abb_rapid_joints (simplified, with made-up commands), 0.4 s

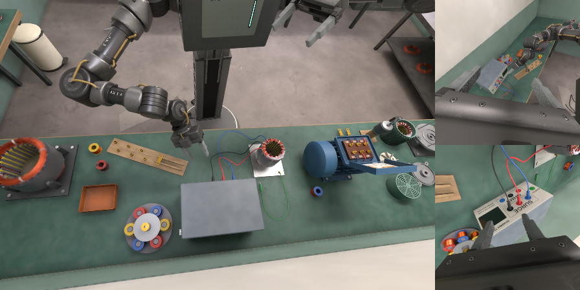R joints 62 46 -71 122 -62 -38 158, 531 -182 219, 52 34 -79, 8 90 44, 60. L joints 116 46 -56 142 -64 7 -51, 391 85 625, 43 -75 -50, -90 -33 -29, 110. Torso joints 819. Base. Camera 807 -225 946, -38 16 -91, 19 98 9
T_ROB_R: MoveAbsJ [61.9,45.9,-71.4,121.6,-61.7,-38.4,158.0], v10, fine, tool0;
T_ROB_R: g_MoveTo 60.2;
T_ROB_L: MoveAbsJ [116.0,45.8,-55.8,142.2,-63.8,6.9,-51.1], v10, fine, tool0;
T_ROB_L: g_MoveTo 110.0;
Set_torso [819.2];
Set_base [0.0,0.0,0.0];

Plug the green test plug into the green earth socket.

T_ROB_R: MoveAbsJ [61.7,46.1,-71.3,121.3,-61.3,-38.1,157.4], v60, fine, tool0;
T_ROB_L: MoveAbsJ [116.0,45.3,-56.1,141.9,-64.0,6.6,-51.2], v40, fine, tool0;
Set_base [2.6,0.0,-2.3];
